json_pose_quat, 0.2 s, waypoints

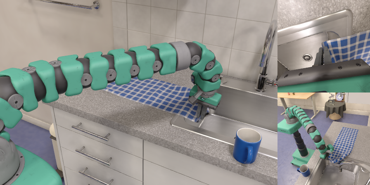R 707 -359 24, 13 11 -99, 3 99 11, 4. Camera -257 -625 713, 74 43 -51, 49 -87 -1
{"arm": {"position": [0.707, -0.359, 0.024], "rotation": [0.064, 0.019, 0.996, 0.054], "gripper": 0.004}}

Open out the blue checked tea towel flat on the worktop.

{"arm": {"position": [0.707, -0.359, 0.025], "rotation": [0.064, 0.018, 0.996, 0.055], "gripper": 0.040}}
